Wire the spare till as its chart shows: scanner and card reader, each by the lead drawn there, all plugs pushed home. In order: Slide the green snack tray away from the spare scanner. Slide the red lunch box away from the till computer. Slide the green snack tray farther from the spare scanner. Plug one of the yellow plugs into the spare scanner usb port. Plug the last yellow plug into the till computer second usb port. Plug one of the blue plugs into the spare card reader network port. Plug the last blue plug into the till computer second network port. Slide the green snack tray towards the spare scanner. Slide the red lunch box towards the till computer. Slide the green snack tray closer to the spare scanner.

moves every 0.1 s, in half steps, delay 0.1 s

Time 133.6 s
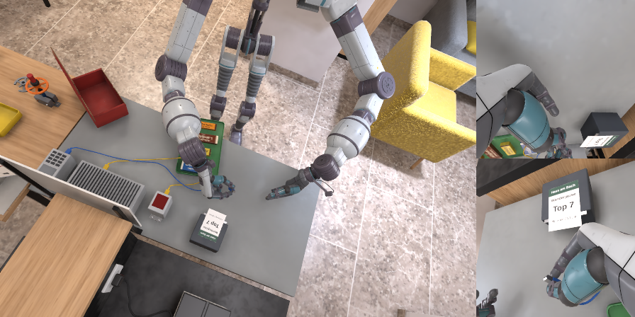C564 R546779339588548507472562427000t522543653i525571655m509555579e475757466 L590775334408510462495401487012t521465653i523419655m509446593e697719446

R465486491528512478500 L466506513496498501500
R472490492528514480500 L466508515
R478496494530516479500 L466506515497500503500
R486498493531516481500 L466506515e495506497
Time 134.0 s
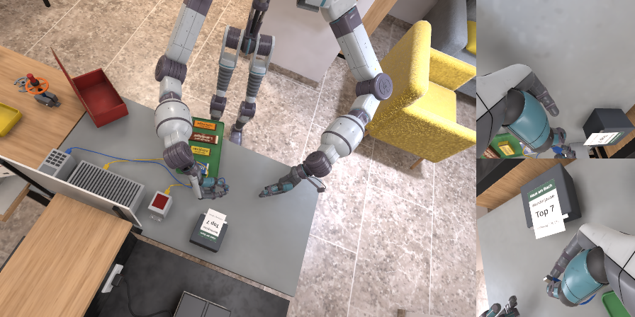C564 R540776338595531506477580444000t522544653i525571655m509555579e475756464 L583776337408509461495401488012t521465653i523419655m509446593e696721446

R492502493529516484500 L466508515496498501500e495504497
R497504495529518484500 L468508513
R501508496532518485500 L470506513497498503500
R505514497532520487500 L476508513
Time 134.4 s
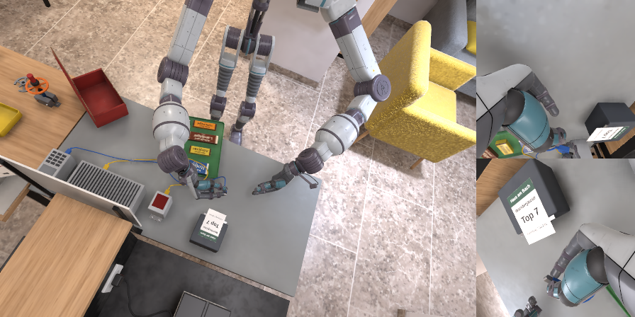C564 R538775336598518499483592465000t522543653i525571655m509555579e477755462 L576778340409507460496400491012t521465653i523419655m509446593e694723446

R509514494532520489500 L478506513498500500500
R513514495532518489500 L479504508498500500500
R511512496530518489500 L479504508
R512516498530518489500 L483506508
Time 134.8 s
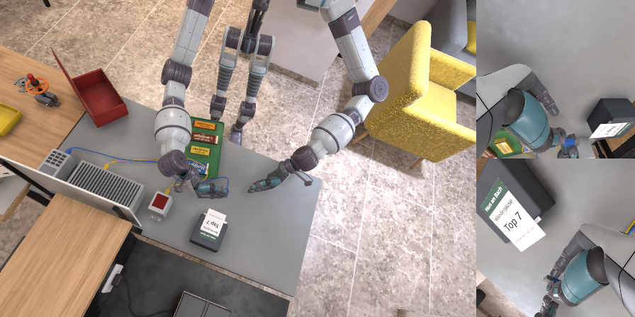C564 R540778335599511489488599490000t522544653i525571655m509555579e481755460 L572779342409505460497400493012t521465653i523419655m509446593e693725446

R511512496527518490500e503496495 L487502505498500500500
R509508496521512492500e489492494 L491502504
R503506497513508495500e485492495 L493502504
R500506500507504496500
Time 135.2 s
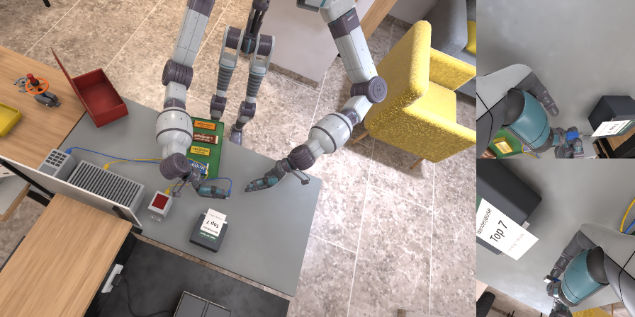C564 R542780334598507480495600508000t522543653i525571655m509555579e482755459 L569780343409505460498400493012t521465653i523419655m509446593e692726446

hold
R500498500
hold
hold
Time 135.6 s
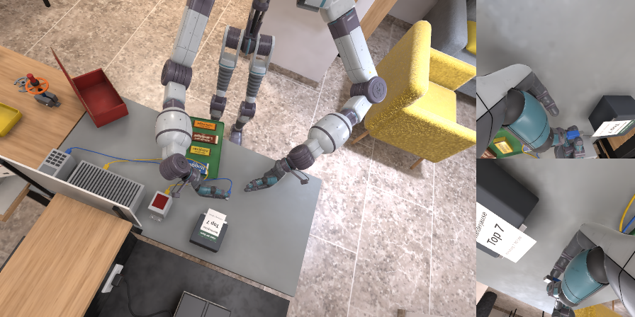C564 R542780334597506478496599510000t522544653i525571655m509555579e482754458 L569780343409505460497400493012t521465653i523419655m509446593e692726446

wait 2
L483502497503498503500
L467504497503496505500
L456506495506494507500
L458506495506494507500e472512485
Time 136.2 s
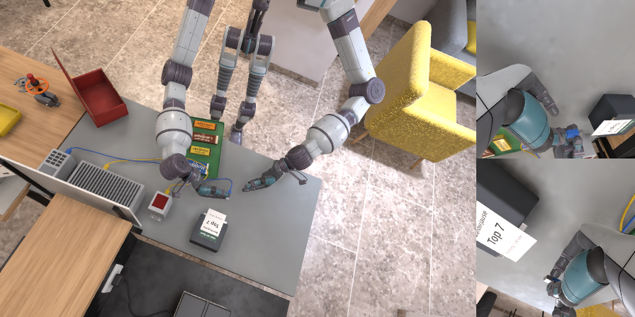C564 R542780334597506479496599510000t522544653i525571655m509555579e482754458 L566780343409504459500400492012t521465653i523419655m509446593e690727445

L460506494505494505500
L464504495503494505500
L479506498
hold
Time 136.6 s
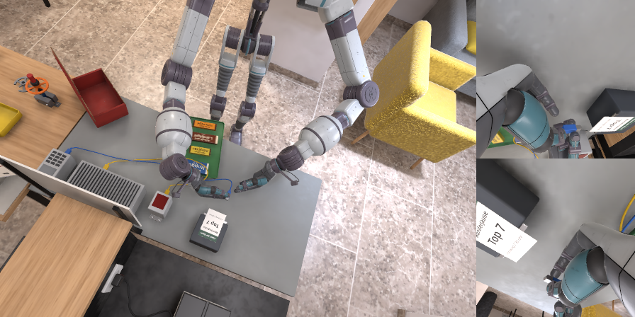C564 R542780334597506479496599510000t522544653i525571655m509555579e482754458 L557781341411501455504401489012t521465653i523419655m509446593e684730442

L500498500500500500500
hold
hold
hold
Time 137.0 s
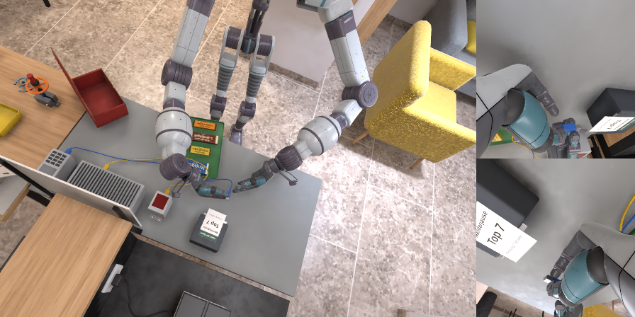C564 R542780334597506479496599510000t522544653i525571655m509555579e482754458 L557781341411501454505401488012t521465653i523419655m509446593e683731442

L489500496
L478500494498500500500
L470500492498498498500
L472502492498498498500
L472500492
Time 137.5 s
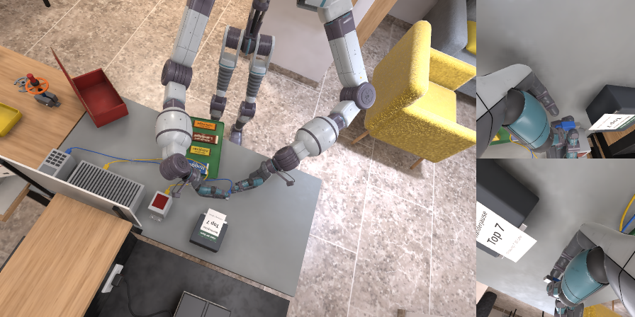C564 R542780334597506479496599510000t522544653i525571655m509555579e482754458 L553781340411501454505401489012t521465653i523419655m509446593e681732441

L474500493498498500500
L485500495
L493500497
hold
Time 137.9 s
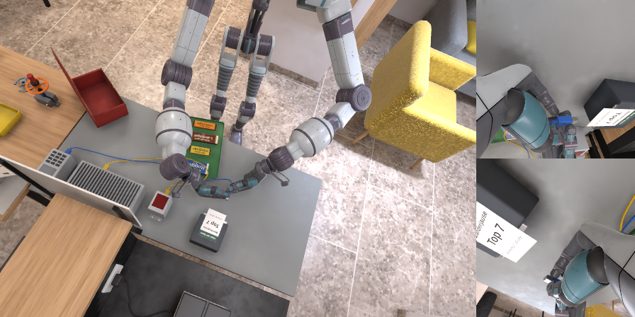C564 R542780334597506479496599510000t522544653i525571655m509555579e482754458 L548781339412500453505401491012t521465653i523419655m509446593e677733439

Rt504515495 Lt500499500i500501500
Lt500496500i500505500
hold
Lt500496500i500505500
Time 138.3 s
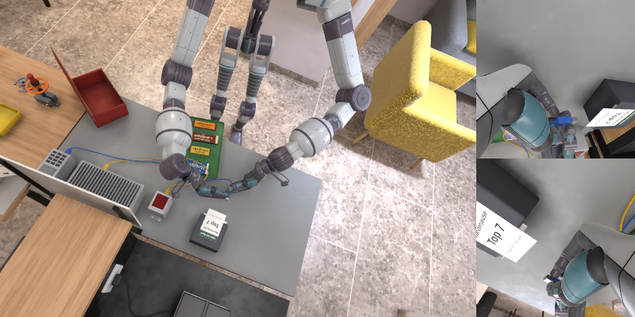C564 R542780334597506479496599510000t522544653i525571655m509555579e482754458 L548781339412500453505401491008t521462653i523422655m509446593e677733439

Lt500496500i500505500
Lt500496500i500505500
Lt501499500i501505500
Lt501501500i501506500
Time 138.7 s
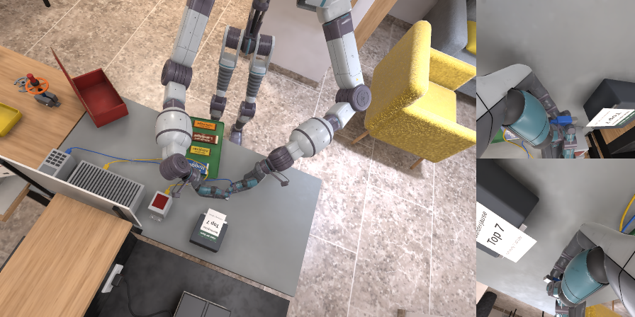C564 R542780334597506479496599510000t522544653i525571655m509555579e482754458 L548781339412500453505401491002t521459653i524428655m509446593e677733439

Lt501496499i501504499
Lt501488497i501508497m500500497
Lt501483495i502512495m500501496
Lt501487496i501510496m500501496
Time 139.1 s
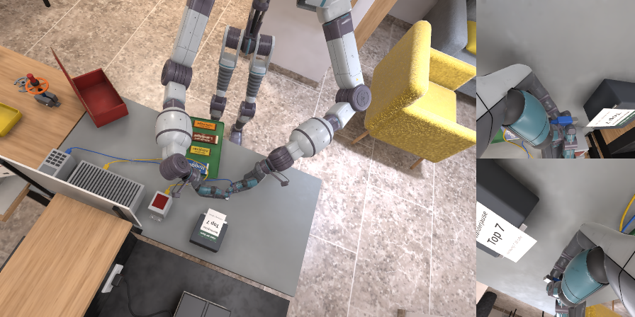C564 R542780334597506479496599510000t522544653i525571655m509555579e482754458 L548781339412500453505401491000t521459653i524430655m509446591e677733439

Lt501490497i501508497m500500496
R500500500 Lt501492498i501507498m500500496
Lm500500496
Lm500500496
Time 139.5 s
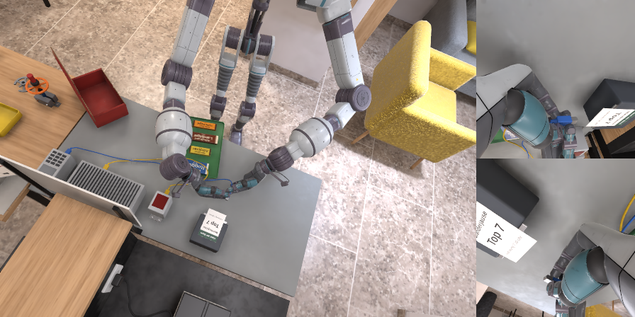C564 R542780334597506479496599510000t522544653i525571655m509555579e482754458 L548781339412500453505401491000t521458653i524429655m509446586e677733439

Lm500500496
Rt503511497i501488496
Rt501504499i500496499 Lm500499497
Rt500499500i501500500
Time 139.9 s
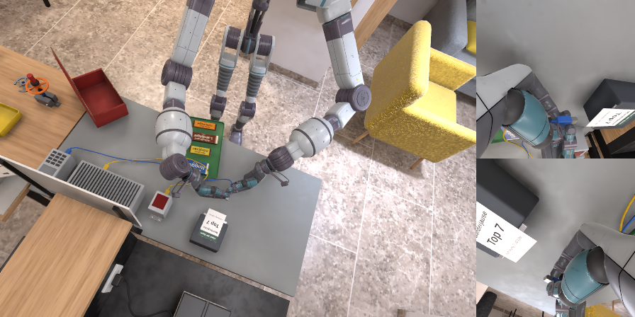C564 R542780334597506479496599510000t522543653i524571655m509555579e482754458 L548781339412500453505401491000t521458653i524429655m509446582e677733439

Ri500501500
Rt500499500 Lm500499498
Ri500501500
Rt501497500i500503500
Rt500492500i499508499m500499503
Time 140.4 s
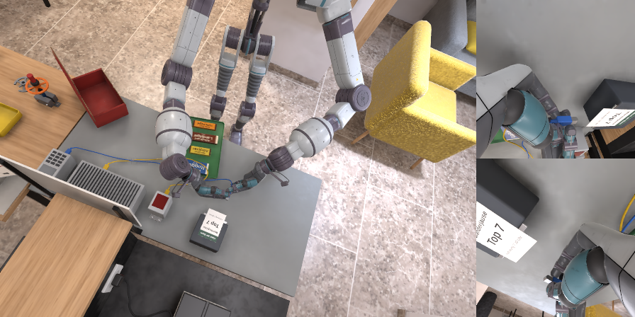C564 R542780334597506479496599510002t522542653i524573655m509555579e482754458 L548781339412500453505401491001t521458653i524429655m509445579e677733439

Rt500488500i498510499m500498508
Rt500492500m500498509
Rt500498500m499500508
Rm499501505
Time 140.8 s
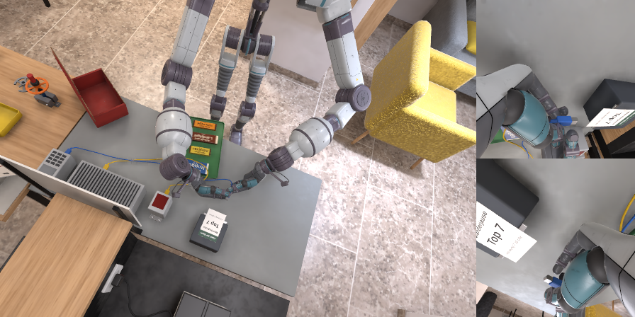C564 R542780334597506479496599510016t522531653i523583654m509553586e482754458 L548781339412500453505401491000t521458653i524429655m509444578e677733439

R498500500i500500501m500500503
R483498497m500500503
R466494495m500501502
R454490493
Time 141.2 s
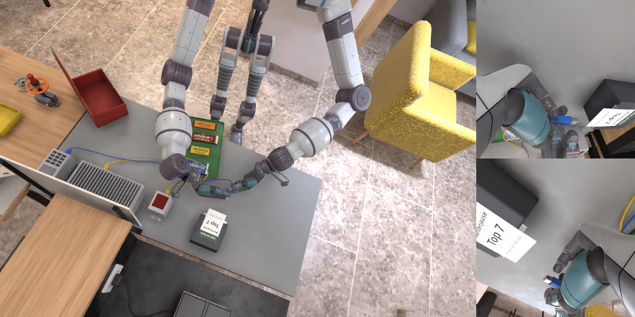C564 R541780334597506479496599510016t522532653i523585655m509553591e481754458 L548781339412500453505401491000t521458653i524429655m509444578e677733439

R452486496
R451474500
R452464504
R456462505
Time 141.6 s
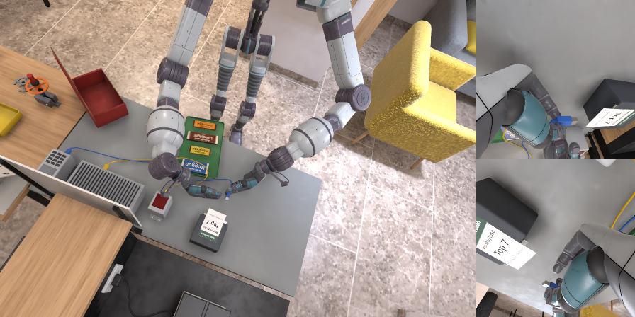C564 R532777333597506478496599510017t522532653i523584655m509555592e477752458 L548781339412500453505401491000t521458653i524429655m509444578e677733439

R464470506
R482482504
hold
hold
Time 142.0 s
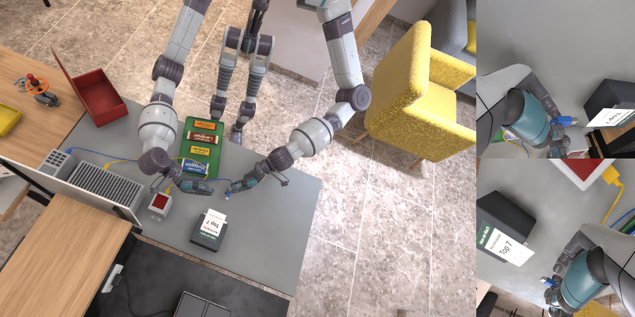C564 R524771334597507478495599510017t522532653i523584655m509555592e472751458 L548781339412500453505401491000t521458653i524429655m509444578e677733439

R500500500
hold
hold
R498500500
